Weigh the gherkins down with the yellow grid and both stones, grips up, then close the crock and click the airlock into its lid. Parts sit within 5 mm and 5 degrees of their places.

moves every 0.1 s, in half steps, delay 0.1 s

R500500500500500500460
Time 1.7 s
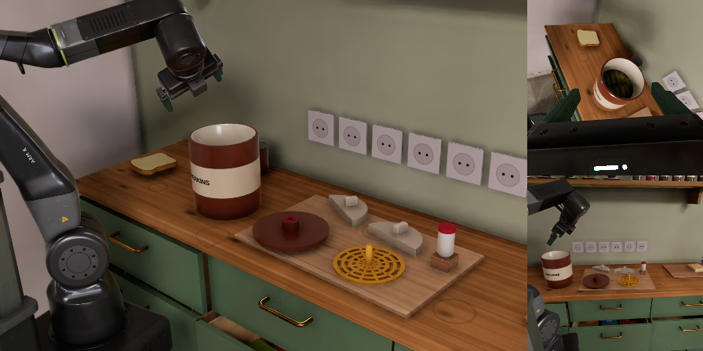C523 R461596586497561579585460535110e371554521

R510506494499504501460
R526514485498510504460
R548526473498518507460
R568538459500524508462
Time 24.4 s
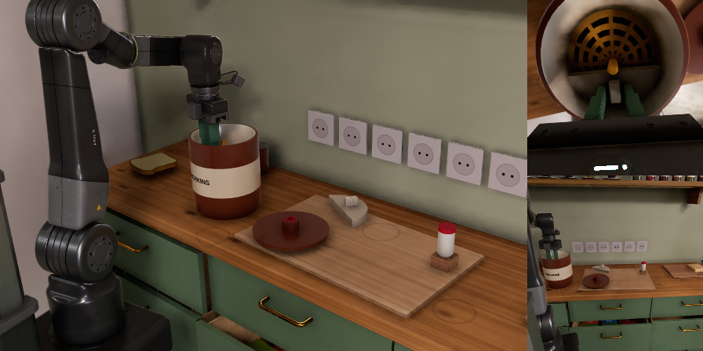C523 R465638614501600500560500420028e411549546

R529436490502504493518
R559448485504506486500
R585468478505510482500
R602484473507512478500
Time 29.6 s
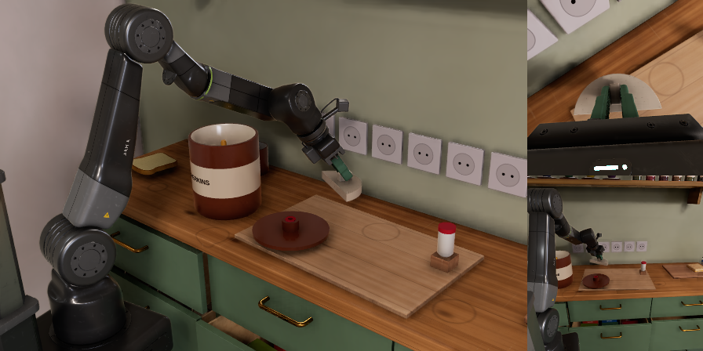C523 R543652601553583517531500405015e439557557

R436412525500488500500
R433416527500488500500
R430420527500486500500
R425428530500486500500
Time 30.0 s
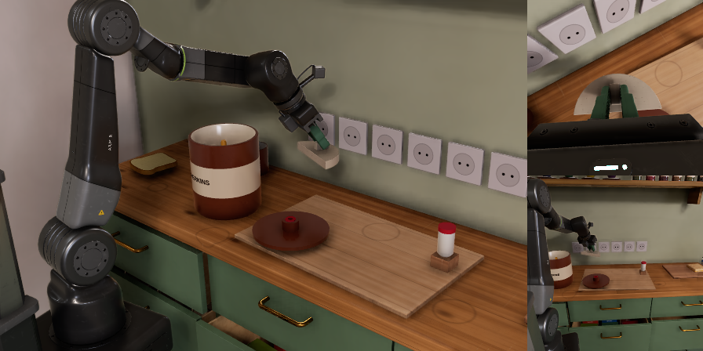C523 R529634607551583522539500408015e425552550

R419434532501486499500
R413446535501486499500
R409456536500486500500
R404472537500486500500
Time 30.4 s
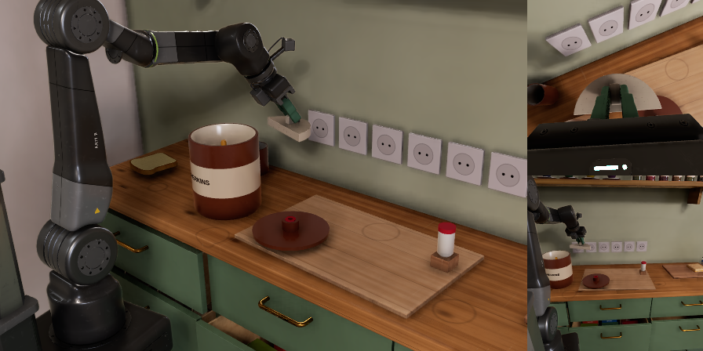C523 R513620614549583527549500413015e414549543

R403486538500486500500
R409498536500488500500
R420506531500490500500
R442508522500492500500
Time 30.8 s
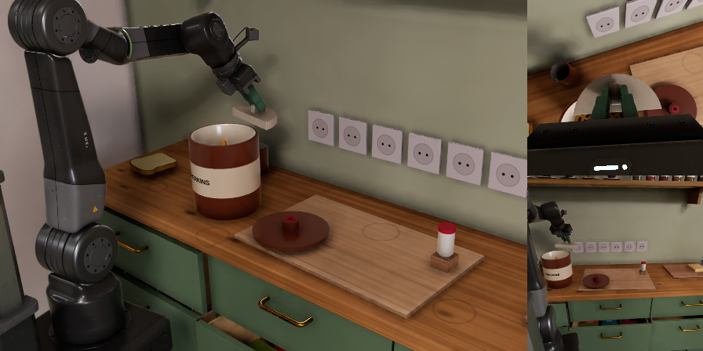C523 R493617621546583532557500418015e406548536

R464506514500494500500
R483504507
hold
hold
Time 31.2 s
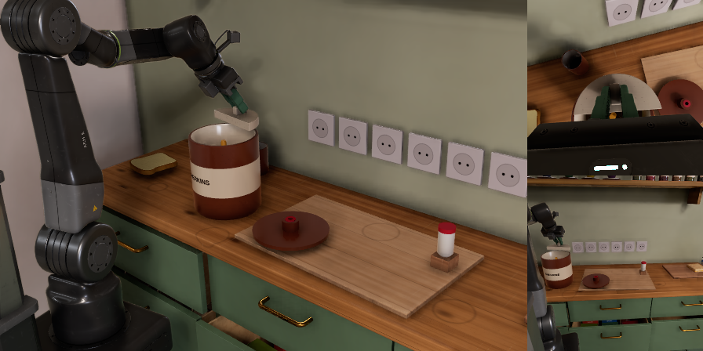C523 R484619625545583533560500420015e405548534

R500496497
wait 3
R501498499
hold
hold
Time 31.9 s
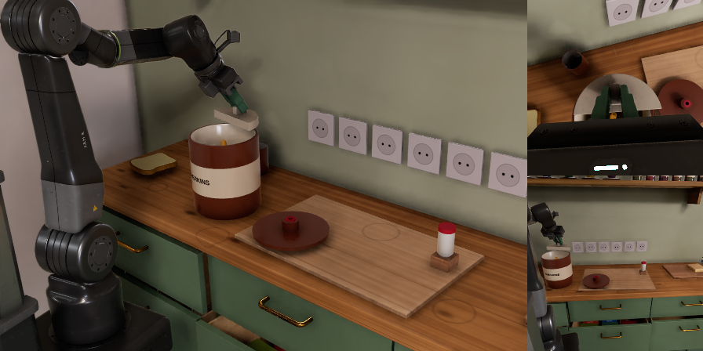C523 R484619625545583533560500420015e405548534

hold
R487506504
R477518507
R480534507
R489546502
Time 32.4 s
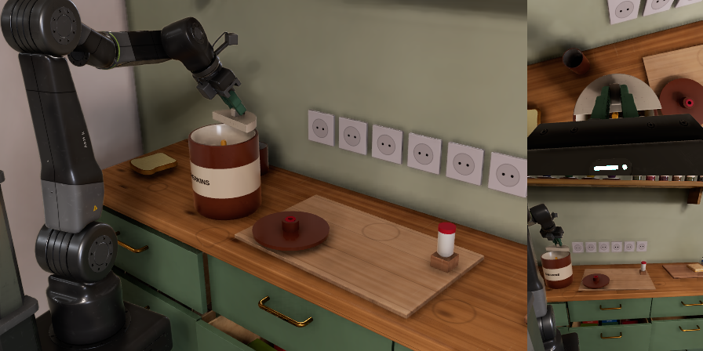C523 R482621626545583533560500420015e405548534

R497556500
R499558499
R499550499
R499538499
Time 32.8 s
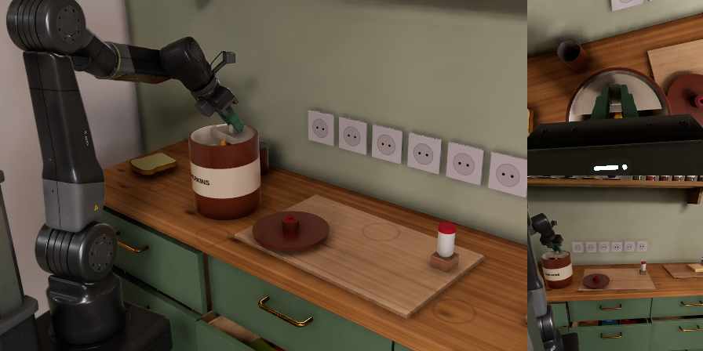C523 R481632627545583533560500420015e406548537

R499528499
R499520499
R499510499
R500504497500500500513
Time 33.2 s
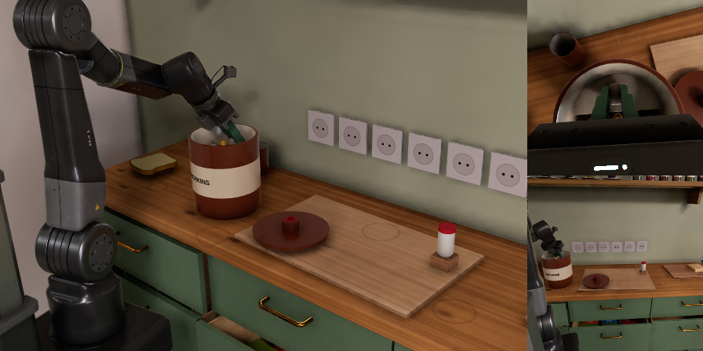C523 R481639627545583533560500420015e408549540

R500502497500500500500
hold
hold
hold
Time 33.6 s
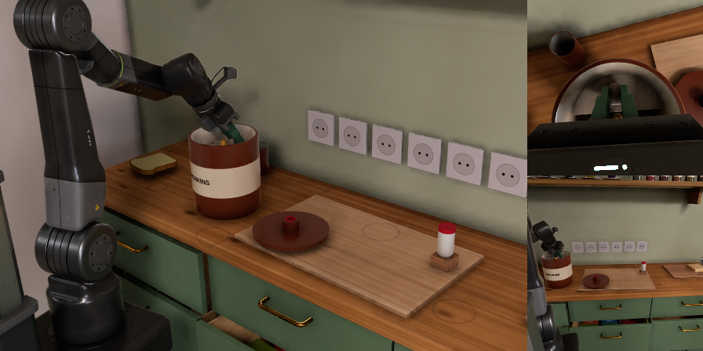C523 R481640626545583534560500420019e408549540

hold
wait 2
R499478499
R500456497
R504438486501504499500
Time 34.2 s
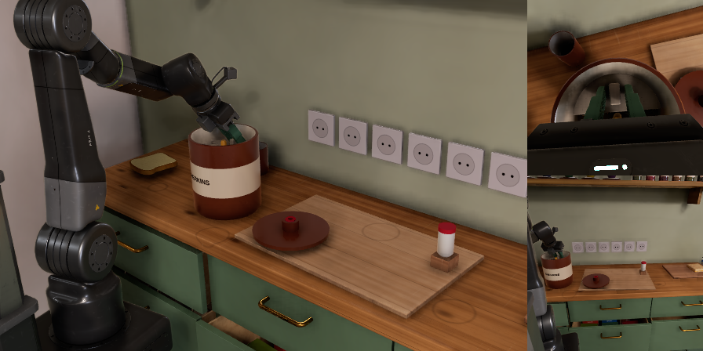C523 R481639626545583533560500420028e408549540

R510434469503508497538
R519448443503514497500
R527466419503520495500
R534484403503524492500
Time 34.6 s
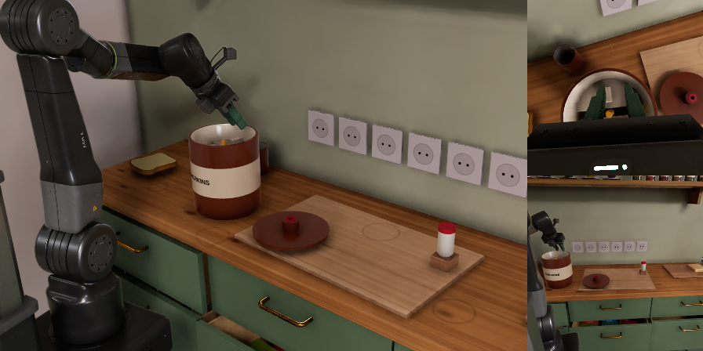C523 R483626620548582532556500417028e404548531

R536494396505528490500
R536510396505530490500
R536524399503532489500
R534546406501534489500
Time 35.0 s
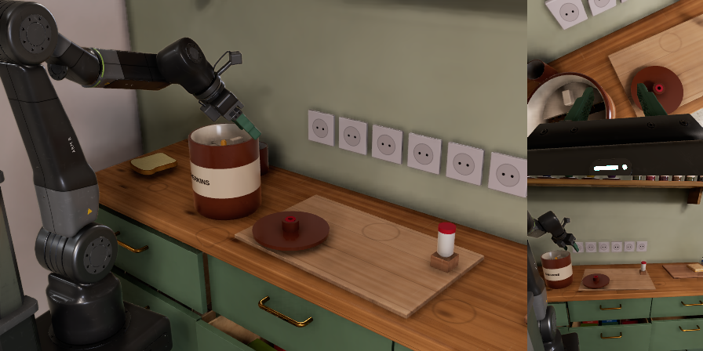C523 R491625599558578525539501408066e397549522

R529564415501536489500
R524582433501534489500
R520592450501530489500
R520596466502526490500
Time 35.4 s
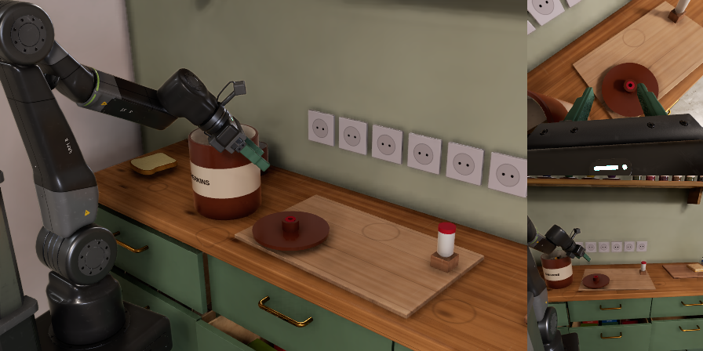C523 R497637581569572510514500401066e397549525

R524594479502520493500
R533580489502514496500
R540564494
R537544496
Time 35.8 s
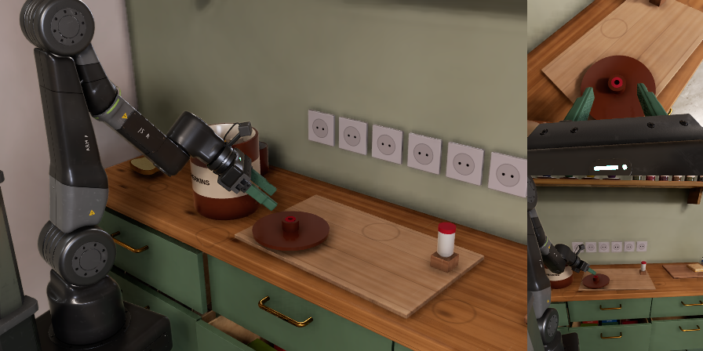C523 R503657575573569499499500400066e413549539

R528528499
hold
R503502500
hold
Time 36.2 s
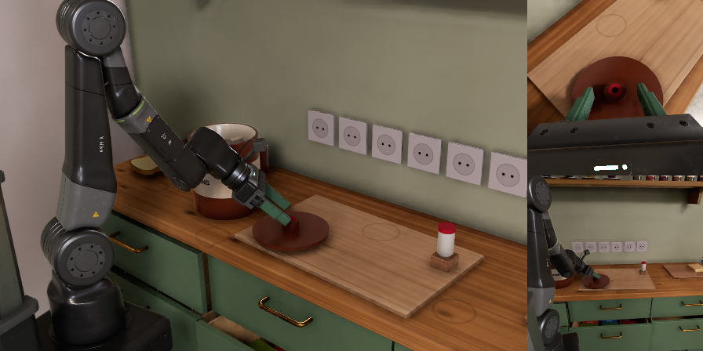C523 R509664575573568499498500400066e423551543

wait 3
R499498501
R500498503
hold
hold
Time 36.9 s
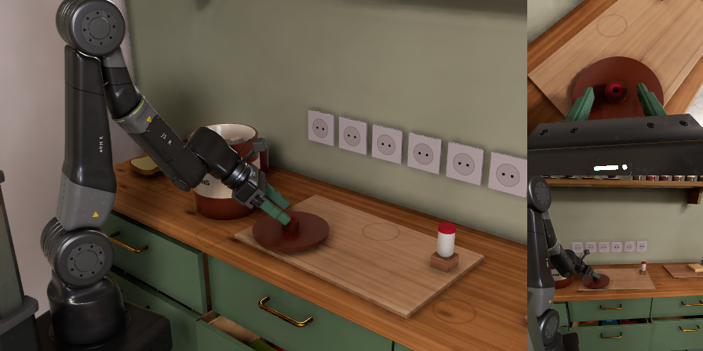C523 R509664575573568499499500400066e423551543

hold
R507514499
R514528498
R516532499500502500500
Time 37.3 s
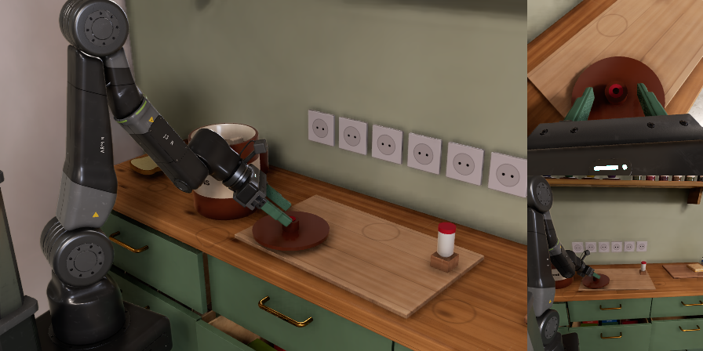C523 R510666575573568499499500400066e425551544

R510524499500502500460
R503514500500500500460
R500506500500500500460
hold
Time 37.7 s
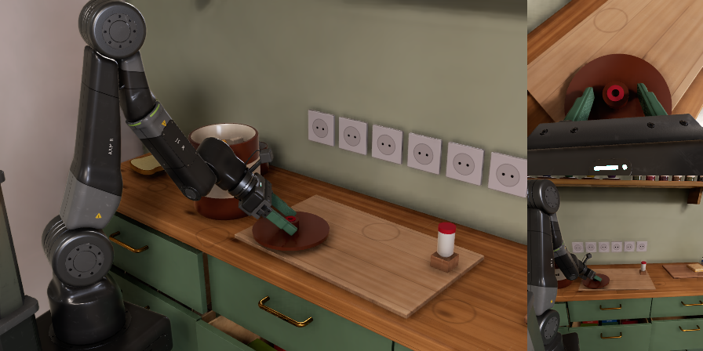C523 R512670575573568499498500400063e431553546

R500500500500500500460
R499500499500500500490
R499500499500500500490
R499500499500500500490
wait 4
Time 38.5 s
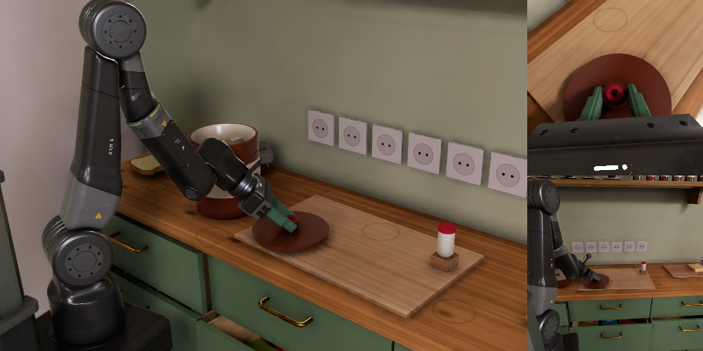C523 R512670575573568498498500400037e432553547

hold
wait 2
R500480500
R500456500
R500424500500498497500
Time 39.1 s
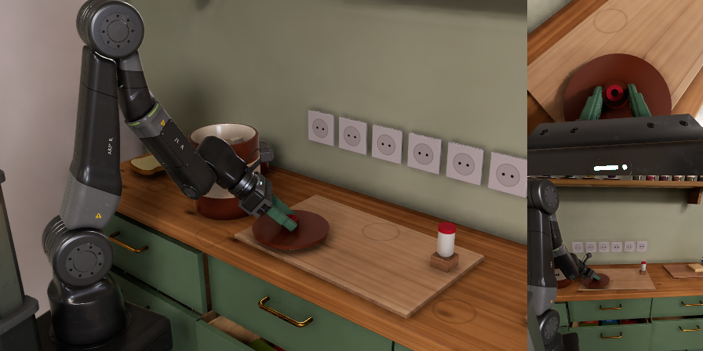C523 R512668575573569498498500400037e431553546

R496400501
R493386504499498499500
R487388509499496499500
R482392516500494500500
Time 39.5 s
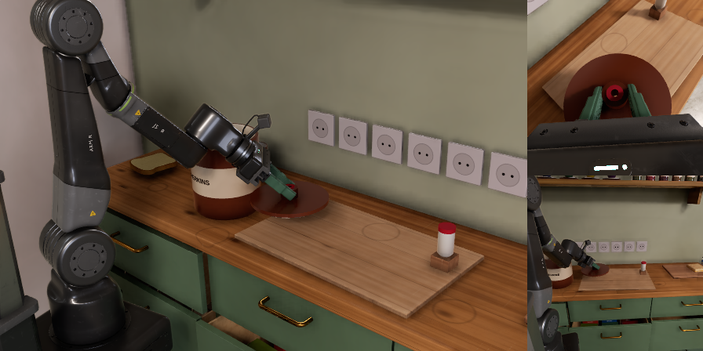C523 R511648575573568500499500400037e414549539

R475396523
R463402533501496499500
R451410541500494497500
R440426550499494499500
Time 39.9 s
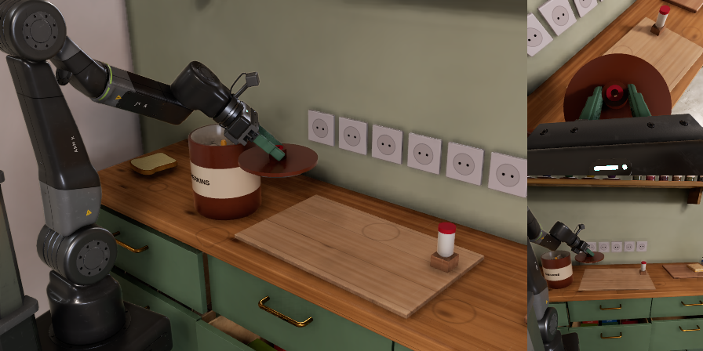C523 R505627581573568503503500400037e400548528

R433444560500494500500
R427468568500494500500
R422486569501494499500
R427500565
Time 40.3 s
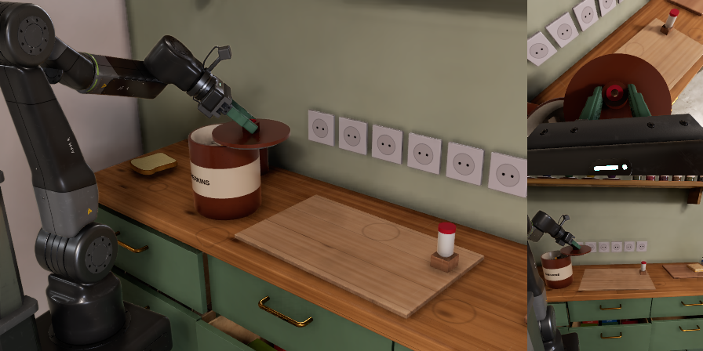C523 R490618593572569505507500400037e397549520

R436506557501496499500
R454508541500496500500
R470504527
R485500513
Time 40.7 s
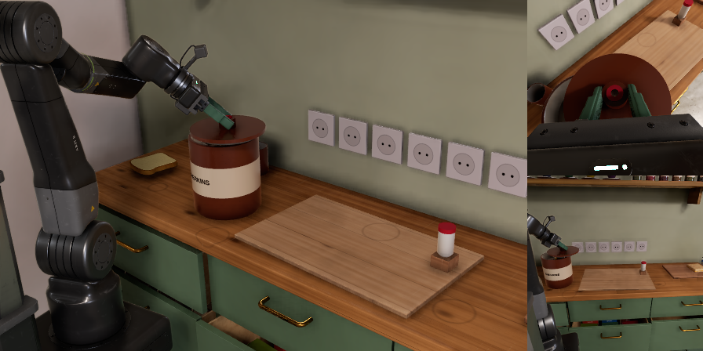C523 R478619604572569508510500401037e400549521

hold
R500498500
hold
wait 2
R496500517
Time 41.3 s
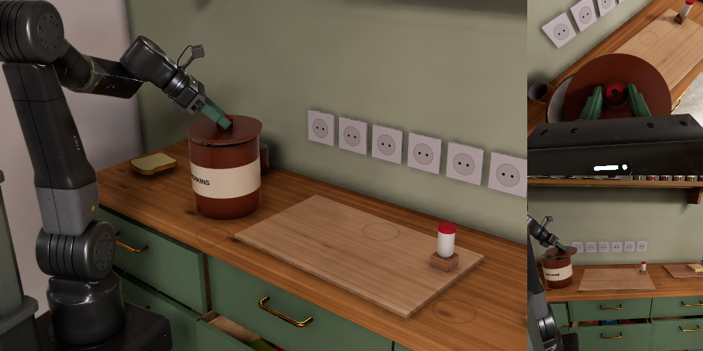C523 R477620605572569508510500401037e401549522

R494502538
R490506557
R488508562
R490510552
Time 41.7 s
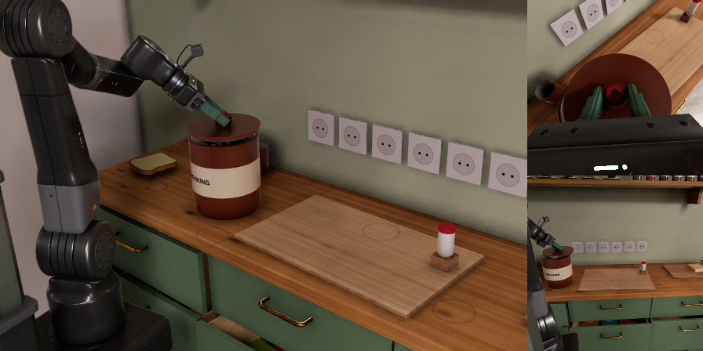C523 R476621614572569507510500400037e403548528

R494510535
R496514517
R498518504
R499520499
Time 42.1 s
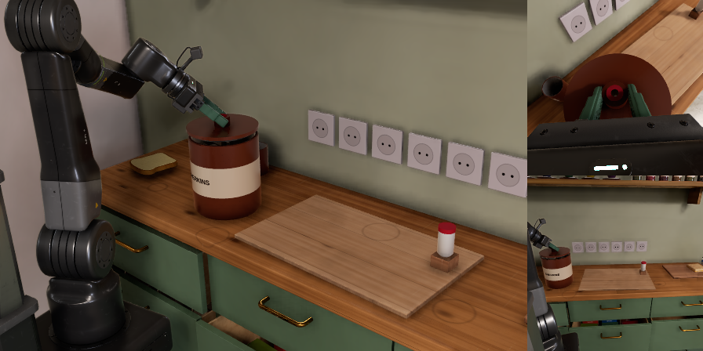C523 R474624620572569507510500401037e405548537

R499518496
R499510499
R500502500500500500516
hold
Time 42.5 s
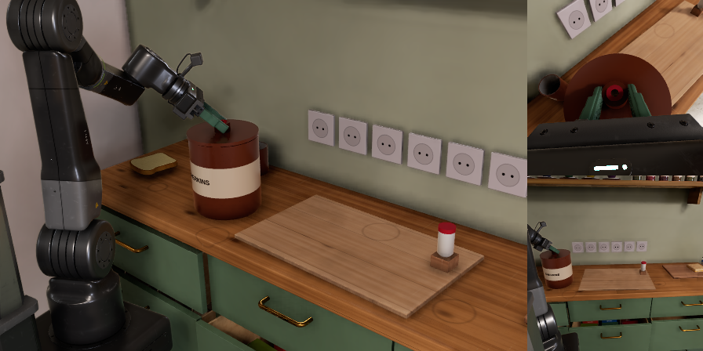C523 R474627620573568507510500401037e405548538

R500502497
hold
hold
R500500500
